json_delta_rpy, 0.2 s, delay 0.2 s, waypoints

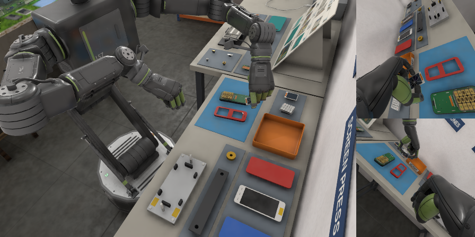R 401 -2 92, 16 8 -98, 89 43 17, 0, tips 21 44 81, 17 48 124, 6 44 75, -10 40 66, -23 39 60. L 570 193 53, 1 -1 -100, -55 83 -1, 17, tips 17 -24 107, 17 -68 108, 6 -45 62, -10 -42 57, -22 -42 51. Base. Camera 822 -403 655, -49 47 -73, 76 65 -9

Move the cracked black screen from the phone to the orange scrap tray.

{"right": {"position": {"x": 0.2, "y": -0.4, "z": 0.4}, "rotation": {"roll": 0.2, "pitch": -0.3, "yaw": 0.2}, "thumb": {"thumb_x": 0.4, "thumb_y": -0.2, "thumb_z": -0.2}, "index": {"index_x": 0.2, "index_y": 0.0, "index_z": 0.7}, "middle": {"middle_x": -0.1, "middle_y": 0.0, "middle_z": 0.1}, "ring": {"ring_x": 0.0, "ring_y": 0.0, "ring_z": -0.1}, "little": {"little_x": 0.0, "little_y": 0.1, "little_z": 0.0}}, "left": {"position": {"x": 85.6, "y": -50.6, "z": -4.4}, "rotation": {"roll": 0.2, "pitch": -0.2, "yaw": 19.4}, "grip": 0.02, "thumb": {"thumb_x": 0.1, "thumb_y": -8.1, "thumb_z": -2.6}, "index": {"index_x": 1.3, "index_y": 7.7, "index_z": -3.4}, "middle": {"middle_x": 0.0, "middle_y": 0.0, "middle_z": -0.1}, "ring": {"ring_x": 0.8, "ring_y": 0.6, "ring_z": 0.3}, "little": {"little_x": 0.5, "little_y": 0.0, "little_z": 0.6}}, "base": {"forward": 0.0, "left": -0.1, "turn_left": 0.0}}
